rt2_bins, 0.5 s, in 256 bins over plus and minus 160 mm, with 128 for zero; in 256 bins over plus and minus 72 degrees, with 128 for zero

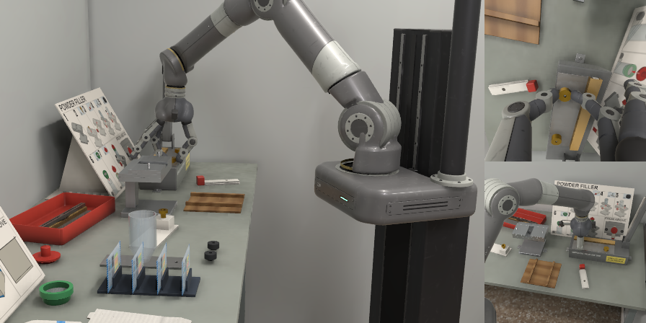R 410 -523 95, 5 -2 -100, 96 -27 6, 19, tips 0 -23 175, 30 110 168, 0 19 177, -30 110 168. Base. Camera 819 1273 493, -32 -92 -22, -94 33 2

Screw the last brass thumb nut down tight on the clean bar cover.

0 128 128 131 128 128 121 213 128 117 131 128 130 127 128 143 133 128 131 126 128 128 128
